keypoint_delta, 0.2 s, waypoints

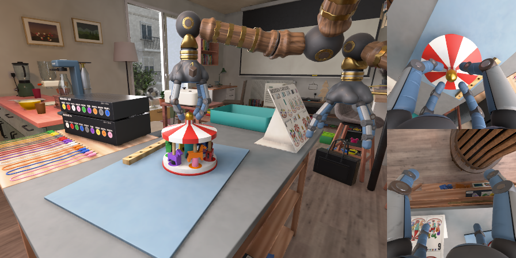R 517 216 682, 0 100 0, -100 0 -3, 195, tips 0 -110 179, 109 0 179, 0 109 179, -109 0 179. L -16 148 705, 0 100 0, -61 0 -79, 59, tips 0 40 179, 39 -1 178, -1 -39 179, -39 0 178. Base. Camera 346, 0 28 96, 100 0 0

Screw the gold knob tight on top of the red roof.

R500500500501500500501499500 L486446491498501496502501504t500500500i501500500m500500500r500501500 B499500500
